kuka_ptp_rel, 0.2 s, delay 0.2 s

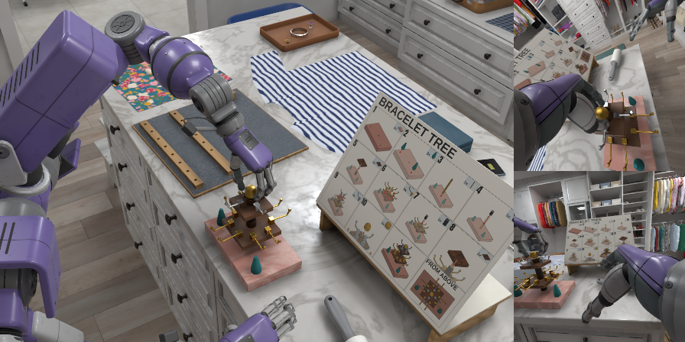R joints 19 64 9 120 -77 35 -172, 474 -220 1041, 20 74 -64, 91 11 41, 96, tips 15 -12 123, 21 106 124, 4 106 125, -13 107 122. L joints 147 45 -111 111 96 -50 25, 507 74 1091, -1 1 -100, -74 67 1, 30, tips 15 -24 125, 24 -69 125, 6 -69 125, -10 -40 66. Torso joints 429. Base. Camera 388 -826 1904, 11 76 -64, 99 -15 0

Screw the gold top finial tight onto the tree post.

R: PTP_REL {A1 -0.08, A2 -0.07, A3 0.07, A4 -0.05, A5 0.07, A6 0.05, A7 -0.13}
L: PTP_REL {A1 1.32, A2 -6.85, A3 -0.39, A4 -0.02, A5 -3.28, A6 -12.69, A7 26.22}
L: GRIP(30.0)
